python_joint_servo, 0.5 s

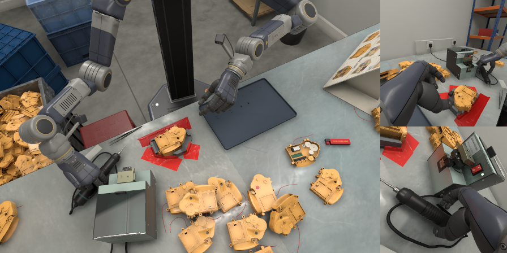R joints 45 48 -19 61 46 -85 -67, 572 -430 27, 9 -10 -99, 77 64 1, 51, tips 14 14 125, 24 80 125, 6 80 126, -10 42 58, -22 41 52. L joints 48 58 -95 109 39 -26 65, 478 -45 141, 5 -75 -66, -91 24 -34, 25, tips 15 -18 125, 15 -75 125, 6 -43 74, -10 -41 67, -21 -39 60. Torso joints 488. Base. Camera 883 -178 738, -50 11 -86, 28 96 -4
right.servo_j([0.792, 0.833, -0.328, 1.057, 0.806, -1.479, -1.176])
right.gripper.move(0.051)
right.move_thumb(0.014, 0.014, 0.125)
right.move_index(0.024, 0.080, 0.125)
right.move_middle(0.006, 0.080, 0.126)
right.move_ring(-0.010, 0.042, 0.058)
right.move_little(-0.022, 0.041, 0.052)
left.servo_j([0.839, 1.011, -1.656, 1.896, 0.685, -0.459, 1.129])
left.gripper.move(0.025)
left.move_thumb(0.015, -0.018, 0.125)
left.move_index(0.015, -0.075, 0.125)
left.move_middle(0.006, -0.043, 0.074)
left.move_ring(-0.010, -0.041, 0.067)
left.move_little(-0.021, -0.039, 0.060)
torso.move(0.488)
base.move(0.000, 0.000, 0.000)

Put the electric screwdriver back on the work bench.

right.servo_j([0.792, 0.849, -0.329, 1.061, 0.802, -1.498, -1.165])
right.gripper.move(0.052)
right.move_thumb(0.015, 0.014, 0.125)
right.move_index(0.024, 0.081, 0.125)
right.move_ring(-0.010, 0.041, 0.064)
right.move_little(-0.022, 0.040, 0.058)
left.gripper.move(0.026)
left.move_thumb(0.015, -0.019, 0.125)
left.move_index(0.015, -0.074, 0.126)
left.move_ring(-0.010, -0.041, 0.066)
